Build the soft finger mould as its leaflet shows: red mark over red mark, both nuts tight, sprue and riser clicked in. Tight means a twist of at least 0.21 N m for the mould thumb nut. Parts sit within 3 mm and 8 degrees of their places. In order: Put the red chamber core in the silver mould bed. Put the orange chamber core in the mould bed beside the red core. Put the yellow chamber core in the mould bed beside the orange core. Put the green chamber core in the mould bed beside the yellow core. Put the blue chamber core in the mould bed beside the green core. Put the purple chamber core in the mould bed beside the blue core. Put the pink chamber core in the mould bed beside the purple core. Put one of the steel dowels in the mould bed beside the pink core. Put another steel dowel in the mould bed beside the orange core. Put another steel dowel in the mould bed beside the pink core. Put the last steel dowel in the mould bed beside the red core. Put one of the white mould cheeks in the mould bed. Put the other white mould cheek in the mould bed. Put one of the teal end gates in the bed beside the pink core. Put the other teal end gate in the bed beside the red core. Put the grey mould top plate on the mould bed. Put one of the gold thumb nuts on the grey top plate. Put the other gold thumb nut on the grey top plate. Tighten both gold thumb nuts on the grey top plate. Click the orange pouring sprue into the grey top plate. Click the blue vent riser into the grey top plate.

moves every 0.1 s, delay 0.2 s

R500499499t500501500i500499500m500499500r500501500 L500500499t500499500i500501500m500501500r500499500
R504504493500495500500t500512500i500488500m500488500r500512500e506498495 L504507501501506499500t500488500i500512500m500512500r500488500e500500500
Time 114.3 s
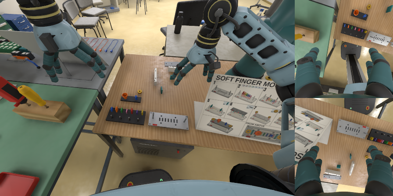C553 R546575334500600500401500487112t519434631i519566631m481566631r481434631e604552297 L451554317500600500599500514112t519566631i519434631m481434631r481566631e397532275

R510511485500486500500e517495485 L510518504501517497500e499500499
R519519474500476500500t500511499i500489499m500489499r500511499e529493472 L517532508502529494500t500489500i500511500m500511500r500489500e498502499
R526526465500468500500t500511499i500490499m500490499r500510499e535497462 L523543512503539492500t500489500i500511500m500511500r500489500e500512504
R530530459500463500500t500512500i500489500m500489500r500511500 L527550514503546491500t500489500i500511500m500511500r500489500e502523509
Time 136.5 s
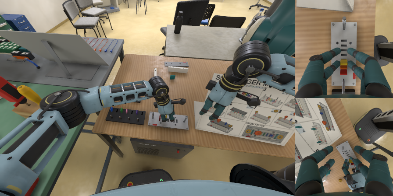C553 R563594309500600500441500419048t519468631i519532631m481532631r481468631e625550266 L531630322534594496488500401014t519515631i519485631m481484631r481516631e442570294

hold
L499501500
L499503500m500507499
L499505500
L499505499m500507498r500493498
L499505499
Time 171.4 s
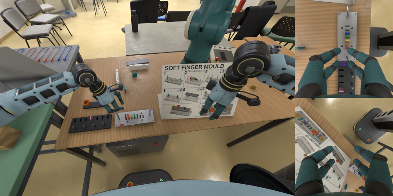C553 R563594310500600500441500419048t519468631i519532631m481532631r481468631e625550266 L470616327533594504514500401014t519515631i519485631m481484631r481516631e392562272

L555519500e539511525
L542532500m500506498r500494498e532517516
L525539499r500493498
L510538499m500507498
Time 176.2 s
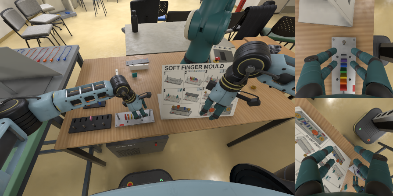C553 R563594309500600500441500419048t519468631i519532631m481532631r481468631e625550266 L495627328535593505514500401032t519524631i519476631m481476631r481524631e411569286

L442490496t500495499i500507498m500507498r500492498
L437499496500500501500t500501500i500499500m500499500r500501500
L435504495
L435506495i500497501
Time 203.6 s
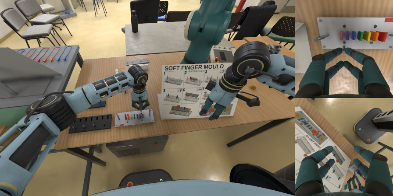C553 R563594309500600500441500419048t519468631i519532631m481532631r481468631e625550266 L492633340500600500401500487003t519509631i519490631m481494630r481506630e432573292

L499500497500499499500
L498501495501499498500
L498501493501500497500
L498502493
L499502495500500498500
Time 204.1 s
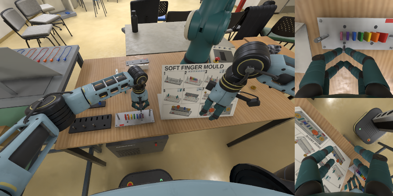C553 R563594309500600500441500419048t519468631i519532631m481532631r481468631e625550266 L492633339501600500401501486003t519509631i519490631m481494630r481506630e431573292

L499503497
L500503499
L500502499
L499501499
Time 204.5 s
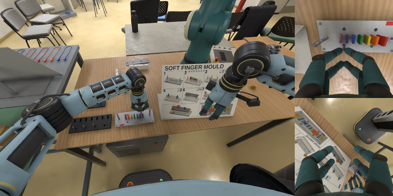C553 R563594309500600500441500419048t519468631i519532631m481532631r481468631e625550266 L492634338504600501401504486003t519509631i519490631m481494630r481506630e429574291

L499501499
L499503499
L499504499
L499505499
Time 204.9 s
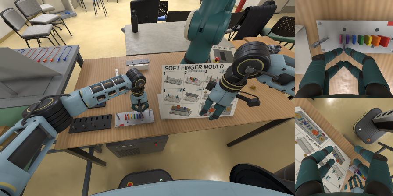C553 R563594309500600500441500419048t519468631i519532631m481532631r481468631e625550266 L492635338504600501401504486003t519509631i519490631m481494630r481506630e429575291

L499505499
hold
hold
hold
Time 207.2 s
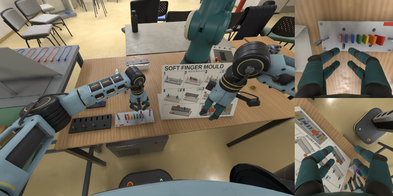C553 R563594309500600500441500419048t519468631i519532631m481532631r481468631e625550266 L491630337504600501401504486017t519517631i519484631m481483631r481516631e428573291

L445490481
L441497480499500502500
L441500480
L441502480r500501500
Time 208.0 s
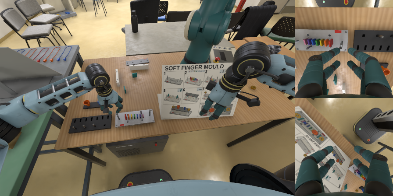C553 R563594309500600500441500419048t519468631i519532631m481532631r481468631e625550266 L457621326502600502401502486017t519517632i519484631m481484631r481517631e398569276

L450510483
L462518487499500501500
L476524491
L488524495
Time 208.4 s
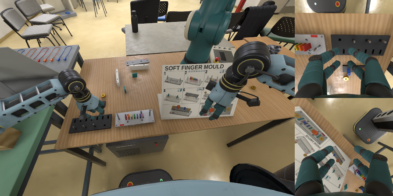C553 R564594310500600500441500419048t519468631i519532631m481532631r481468631e625550266 L437623320501600500401501486017t519517632i519484631m481484631r481517631e386566262

L495517498500500501500
hold
L500502499
hold
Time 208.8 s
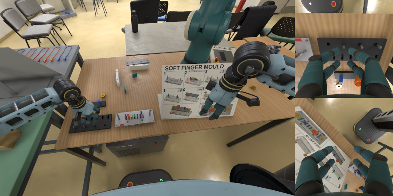C553 R564594310500600500441500419048t519468631i519532631m481532631r481468631e625550266 L431631317500600500401500486017t519517632i519484631m481484631r481517631e384568258

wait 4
L501500499
hold
hold
hold
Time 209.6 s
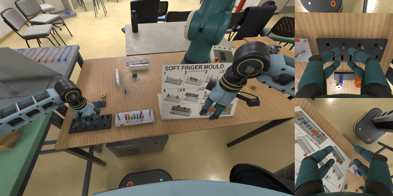C553 R563594310500600500441500419048t519468631i519532631m481532631r481468631e625550266 L431631317500600500401500486017t519517632i519484631m481484631r481517631e384568258

L500505499
L500510499e501500502
L500514499
L499513500
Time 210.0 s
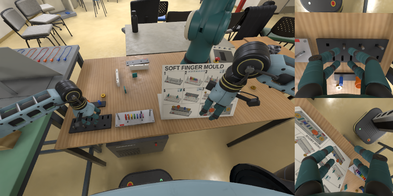C553 R563594310500600500441500419048t519468631i519532631m481532631r481468631e625550266 L431633317500600500401500486017t519517632i519484631m481484631r481517631e384568258

L500509499
L500504499
hold
Lt500494500i500506500m500506500r500494500
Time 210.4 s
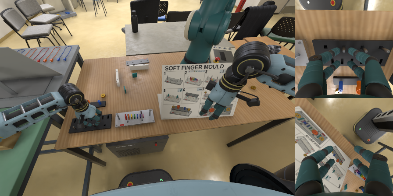C553 R563594310500600500441500419048t519468631i519532631m481532631r481468631e625550266 L431637317500600500401500486017t519517632i519484631m481484631r481517631e384569258

hold
Lt500494500i500506500m500506500r500494500
Lt500494500i500506500m500506500r500494500
Li500506500m500506500r500494500
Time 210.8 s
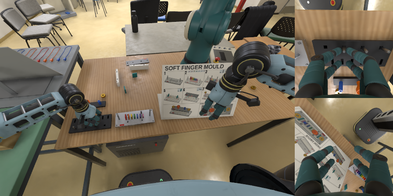C553 R563594310500600500441500419048t519468631i519532631m481532631r481468631e625550266 L431637317500600500401500486008t519512632i519488631m481488631r481512631e384569258

Lt500499499i500501499m500506499r500494499
Lt500495498i500507497m500504498r500496498
Lt500492496i500511495m500507496r500493496
hold
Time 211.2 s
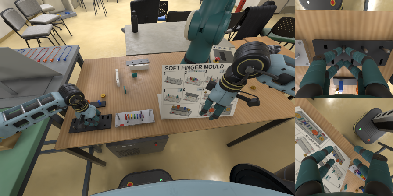C553 R563594310500600500441500419048t519468631i519532631m481532631r481468631e625550266 L431637317500600500401500486005t519510632i519489632m481493631r481507632e384569258

Li500511495
Lr500493497
hold
hold
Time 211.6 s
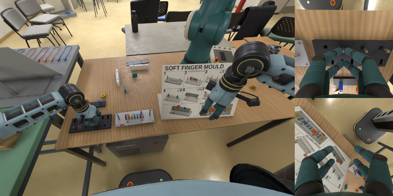C553 R563594310500600500441500419048t519468631i519532631m481532631r481468631e625550266 L431637317500600500401500486003t519509631i519490632m481494630r481506630e384569258

L504490501
L511480504
L527472512
L542470519
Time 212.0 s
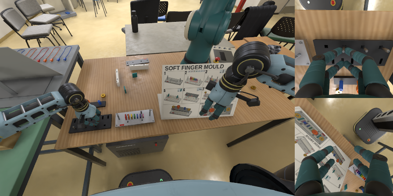C553 R564594310500600500441500419048t519468631i519532631m481532631r481468631e625550266 L432635318500600500401500486003t519509631i519490632m481494630r481506630e385569258

L551469524
L554469525
L555469524
L554471524
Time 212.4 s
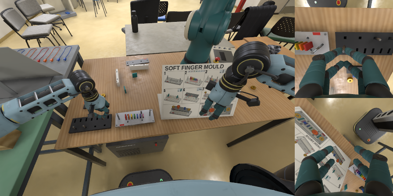C553 R563594310500600500441500419048t519468631i519532631m481532631r481468631e625550266 L446625325500600500401500486003t519509631i519490632m481494630r481506630e391569269

L553481523
L548495521
L534518515
L518537507
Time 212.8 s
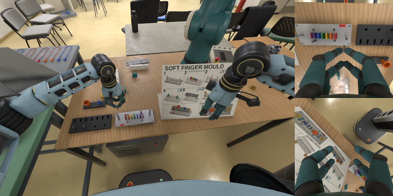C553 R563594309500600500441500419048t519468631i519532631m481532631r481468631e625550266 L466616334500600499401500486003t519509631i519490632m481494630r481506630e406567283

L505545502
L500542499
L498528499
hold
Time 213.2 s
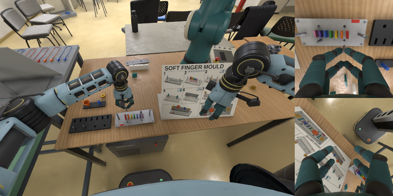C553 R563594309500600500441500419048t519468631i519532631m481532631r481468631e625550266 L473628337500600499401499486003t519509631i519490632m481494630r481506630e415571287

hold
hold
hold
hold
hold
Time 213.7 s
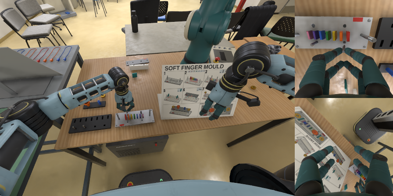C553 R563594309500600500441500419048t519468631i519532631m481532631r481468631e625550266 L473633337500600500401500486003t519509631i519490632m481494630r481506630e415574286

L498500499
hold
hold
hold
L499499498
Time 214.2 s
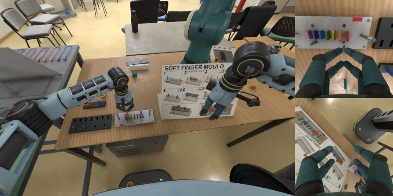C553 R563594309500600500441500419048t519468631i519532631m481532631r481468631e625550266 L472633337500600500401500486003t519509631i519490632m481494630r481506630e415574286

L499499497501500499500
L499500495501500497500
L499500494501500496500
L499500493501501496500
L499501494502500497500
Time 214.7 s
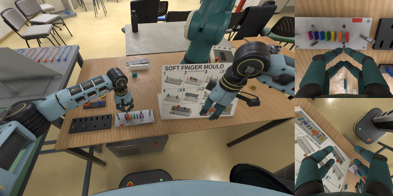C553 R563594309500600500441500419048t519468631i519532631m481532631r481468631e625550266 L472633336502600501401502486003t519509631i519490632m481494630r481506630e414574285

L499502496
L499503497501500499500
hold
L499502499
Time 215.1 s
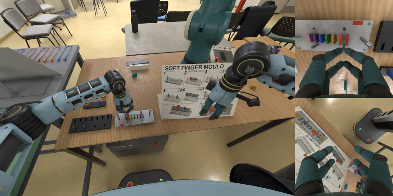C553 R563594309500600500441500419048t519468631i519532631m481532631r481468631e625550266 L472634335505600503401505486003t519509631i519490632m481494630r481506630e411575284

L500502499
L500502499t500494498i500512495
L500502499
L499502499
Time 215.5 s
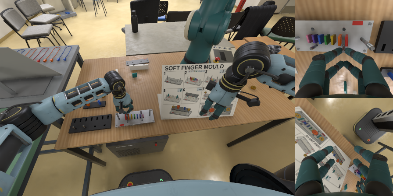C553 R563594309500600500441500419048t519468631i519532631m481532631r481468631e625550266 L472635335505600503401506487003t519509631i519490632m481494630r481506630e411575283

L499503499
L499504499
L499505499
hold
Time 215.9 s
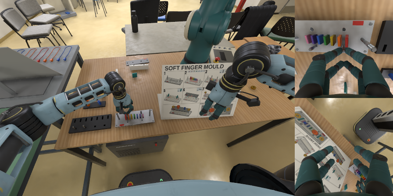C553 R563594309500600500441500419048t519468631i519532631m481532631r481468631e625550266 L472636335505600503401506486003t519509632i519490631m481494630r481506630e411576283

hold
hold
L499500499t500495498i500509496m500505498r500495498
Lt500498499i500503499m500502499r500498499
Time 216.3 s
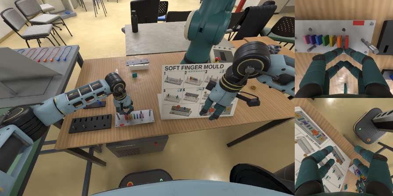C553 R563594309500600500441500419048t519468631i519532631m481532631r481468631e625550266 L472637335505600503401506486003t519509632i519490631m481494630r481506630e411576283

Lt500501500i500499500m500499500r500501500
Lt500503500i500497500m500497500r500503500
Lt500505500i500495500m500495500r500505500
L500500499t500509499i500491499m500491500r500509500
Lt500506499i500494499m500491500r500509500
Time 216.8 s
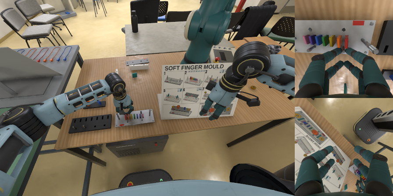C553 R563594309500600500441500419048t519468631i519532631m481532631r481468631e625550266 L472637335505600503401506486008t519511632i519488632m481492631r481508631e411576283

Lt500503500i500497500
hold
hold
hold
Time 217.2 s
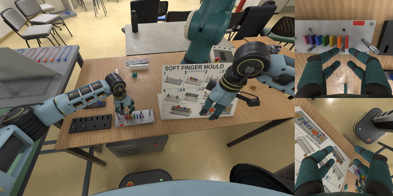C553 R563594309500600500441500419048t519468631i519532631m481532631r481468631e625550266 L472637335505600503401506486021t519518631i519481631m481483631r481517631e411577283

L499486499
L498473499e496486504
L495460497
L491456494500503500500t500499499i500502499
L486464492500517500500t500495499i500507498m500505499r500495499
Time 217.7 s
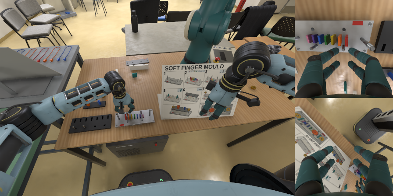C553 R563594309500600500441500419048t519468631i519532631m481532631r481468631e625550266 L472633334505600503401506486020t519518631i519481632m481482631r481518631e411575283

L482477489500534501500t500499500i500501500m500499501r500501501
L477491487501546502500t500497499i500505499m500504499r500496499
L474499485501551502500t500501501i500498501m500499501r500501501
L471503484502553502500
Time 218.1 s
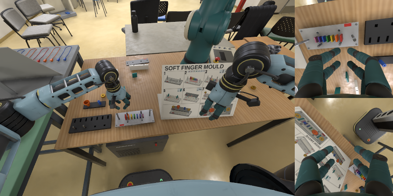C553 R563594309500600500441500419048t519468631i519532631m481532631r481468631e625550266 L468620332506600503400506505014t519515631i519485630m481484630r481516630e405569283

L469505483502553502500
L469506483502553502500t500501500i500499500
L469507483501553502500
L469507483501553503500
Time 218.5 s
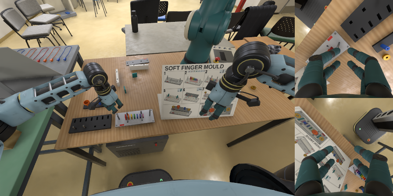C553 R563594309500600500441500419048t519468631i519532631m481532631r481468631e625550266 L458621327505600502423502564016t519516632i519484631m481483631r481517631e397567276

L469507482501554503500
L469506482501554502500
L469506482501553501500
L469507483500553501500
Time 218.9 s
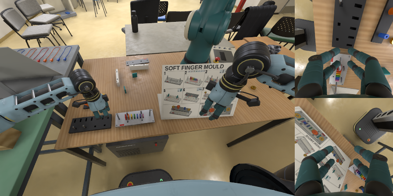C553 R563594310500600500441500419048t519468631i519532631m481532631r481468631e625550266 L447623321503600501479499598017t519517631i519484631m481483631r481517631e389565268

L469507483500553501500
L469507483500553502500
L469506482500553502500
L469506482501554502500
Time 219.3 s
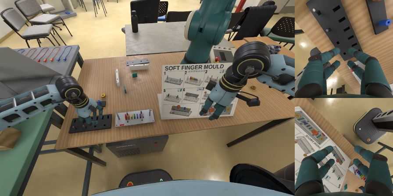C553 R564594310500600500441500419048t519468631i519532631m481532631r481468631e625550266 L436626315503600500544499590017t519517631i519484631m481483631r481517631e383563259

L470507483500552501500
L475509486500544501500
L481511489500534501500
L489508493500521501500
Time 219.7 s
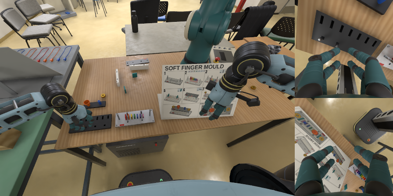C553 R564594310500600500441500419048t519468631i519532631m481532631r481468631e625550266 L425628309501600500590499544017t519517631i519484631m481483631r481517631e379560249

L495504496
hold
L500500499
hold
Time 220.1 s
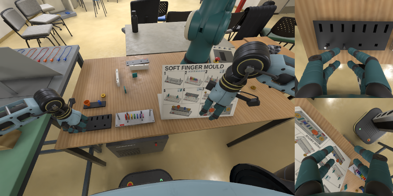C553 R564594310500600500441500419048t519468631i519532631m481532631r481468631e625550266 L420631306500600500599500513017t519517631i519484631m481483631r481517631e377560245

hold
hold
hold
L501499499
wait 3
L501506500e500498503
L501511500
L501514500
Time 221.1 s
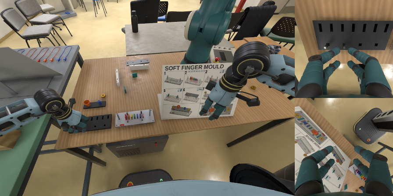C553 R564594310500600500441500419048t519468631i519532631m481532631r481468631e625550266 L420631306500600500599500514017t519517631i519484631m481483631r481517631e377560245

L500513499
L500509499
hold
hold
